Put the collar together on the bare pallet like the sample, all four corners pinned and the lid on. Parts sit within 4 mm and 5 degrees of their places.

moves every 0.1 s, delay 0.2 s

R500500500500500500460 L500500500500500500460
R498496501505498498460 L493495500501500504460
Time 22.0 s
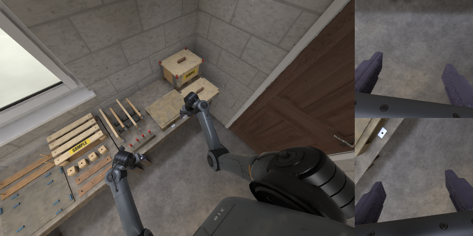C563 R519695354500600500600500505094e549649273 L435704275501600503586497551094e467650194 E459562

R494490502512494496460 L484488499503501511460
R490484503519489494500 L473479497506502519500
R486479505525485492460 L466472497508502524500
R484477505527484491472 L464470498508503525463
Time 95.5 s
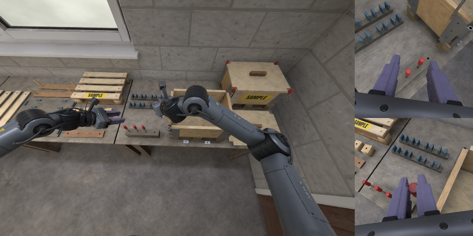C563 R476622337459567562583500555015e575597275 L424640325555571544563500422044e352570229 E506562

R547488523500505499500
R548492524500505500500
R549495524500504500500
R549497524500504500500
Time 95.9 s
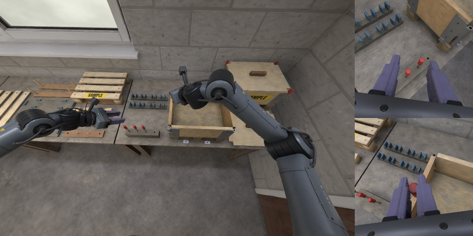C563 R497614347463567564587500550014e586592273 L424640325555571544563500422044e352570229 E506562

R549499524500505500500
R549500524500505500500
R549500523500505500500
R549500524500505500500
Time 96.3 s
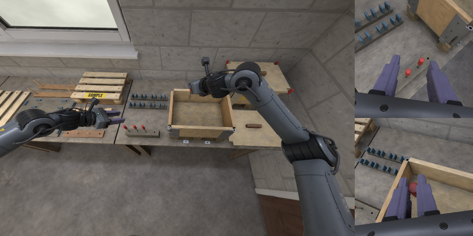C563 R516613356467568566590500545014e597590269 L424640325555571544563500422044e352569229 E506562

R549499524500505500500
R549499523500505500500
R549500523500505500500
R549501523500505500500
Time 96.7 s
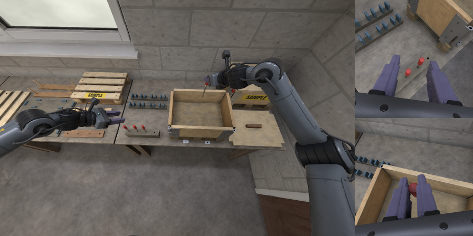C563 R540613368473568568593500537014e603588266 L424640325555571544563500422044e352569229 E506562

R549501524500505499500
R549502524500505499500
R548503523500505500500
R546507522500505500500
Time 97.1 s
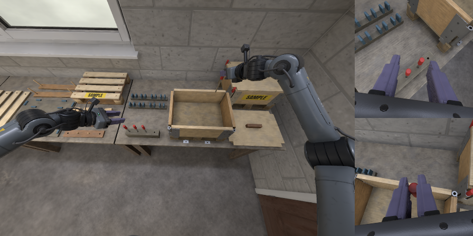C563 R562613379478568570595500530014e606584265 L424640325555571544563500422044e352569229 E506562

R540512519500504500500
R526514512
R512514506
R503510502500501499500
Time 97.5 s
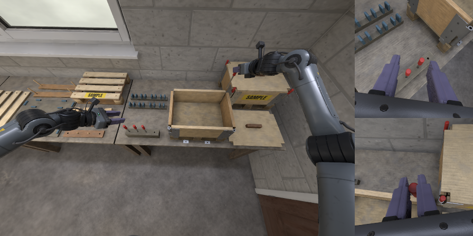C563 R582616389483568571597500523014e604581267 L424640325555571544563500422044e352570229 E506562

R500504500
hold
hold
R500507499
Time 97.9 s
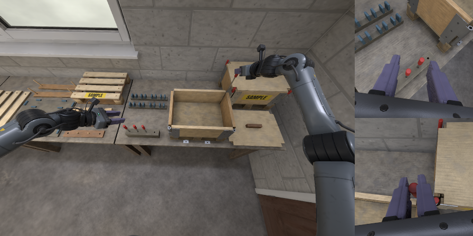C563 R585620390484568571597500522014e603581267 L424640325555571544563500422044e352569229 E506562

R500513499
R499515499
R499513500
R500512500
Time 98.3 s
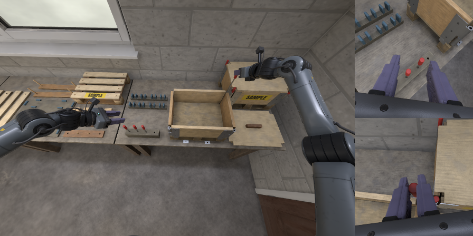C563 R586623390484568571597500522014e603583267 L424640325555571544563500422044e352569229 E506562

R500510500
hold
R500502500
hold
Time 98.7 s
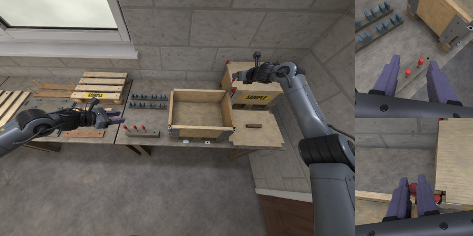C563 R585628390484568571597500522014e603585266 L424640325555571544563500422044e352569229 E506562

hold
R500508500
R500517500
R500523500
R500524500
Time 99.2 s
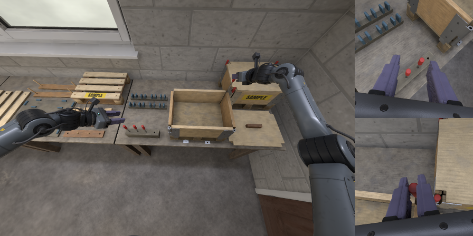C563 R585630390484568571597500522014e603586266 L424640325555571544563500422044e352569229 E506562

R500523500
R500520500
R500520500
R500522500
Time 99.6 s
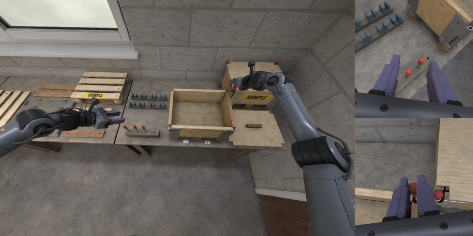C563 R585641390484568571597500522014e602591266 L424640325555571544563500422044e352569229 E506562

R500524500
R500524500
R500519500
R500511500500500500515
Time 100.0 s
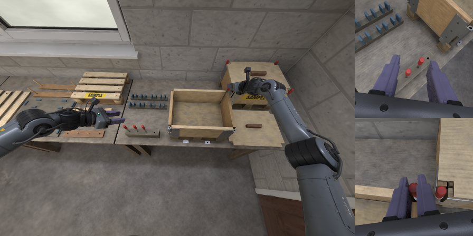C563 R585651390484568571597500522014e599594266 L424640325555571544563500422044e352569229 E506562

R500505500
hold
hold
hold
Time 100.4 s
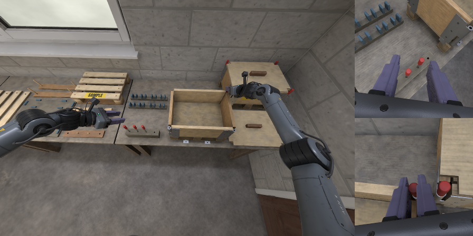C563 R585656390484568571597500522015e598596266 L424640325555571544563500422044e352569229 E506562

hold
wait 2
R501492500 L505509500500500500492
R501483498 L512519501500501501500
R502479487500498500500e520501487 L519530502499502501500
